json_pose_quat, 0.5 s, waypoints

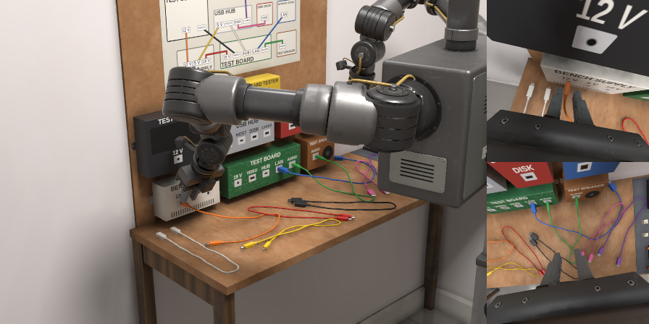R 447 -252 215, 26 -3 -97, -9 -100 0, 26. L 662 179 86, 57 -12 -81, -20 -98 0, 20. Base. Camera -485 1358 780, 59 -73 -35, -78 -63 -2
{"right": {"position": [0.447, -0.252, 0.215], "rotation": [0.007, 0.991, -0.045, 0.129], "gripper": 0.026}, "left": {"position": [0.662, 0.179, 0.086], "rotation": [0.032, 0.948, -0.094, 0.304], "gripper": 0.020}, "base": [0.000, 0.000, 0.000]}

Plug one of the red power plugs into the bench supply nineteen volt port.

{"right": {"position": [0.446, -0.252, 0.216]}, "left": {"position": [0.595, 0.129, 0.097], "rotation": [0.110, 0.888, -0.343, 0.286]}}
